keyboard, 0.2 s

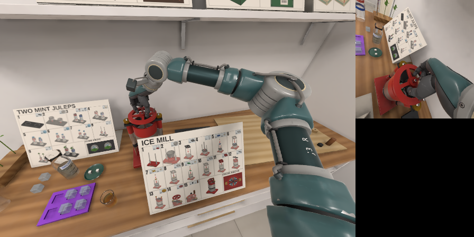R -153 285 415, -1 100 1, -86 -2 51, 23, tips 15 20 125, 16 73 126, 6 44 73, -10 39 64, -22 39 57. Base. Head -14 37. Camera 573, 0 61 79, 100 0 0

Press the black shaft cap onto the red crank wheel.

> d1 r15 ring 0 1 1 little 0 0 2
